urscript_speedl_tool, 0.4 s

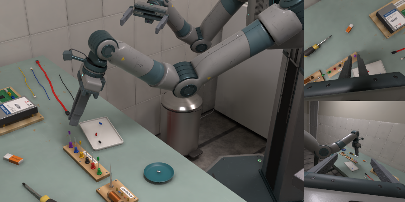R -39 565 1501, -29 7 -96, -95 -12 28, 128. L -233 712 1079, -39 92 -10, -26 0 97, 20. Camera 828, 1 51 86, 100 -1 0

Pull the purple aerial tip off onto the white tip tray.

speedl(in_tool([0.000, 0.000, 0.000, 0.00, 0.00, 0.00]), a=5) # right
rq_move(0) # right
speedl(in_tool([0.000, 0.002, 0.070, 0.00, -0.01, 0.00]), a=5) # left
rq_move(216) # left
